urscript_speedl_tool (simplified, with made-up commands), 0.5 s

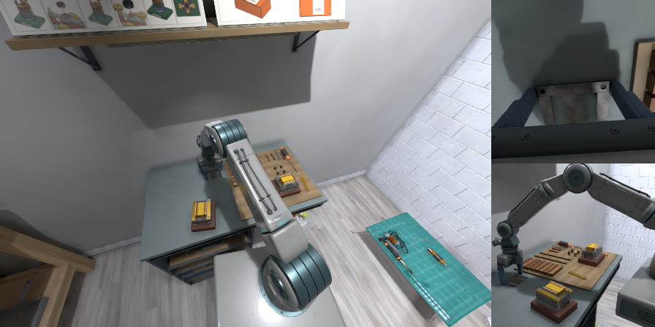R -196 736 626, 0 100 0, 95 0 31, 101. Base. Camera 748, 0 73 68, 100 0 0

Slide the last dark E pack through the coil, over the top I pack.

speedl(in_tool([-0.029, 0.000, -0.002, 0.00, 0.00, 0.00]), a=5)
rq_move(21)
set_base([0.000, 0.000, 0.000])
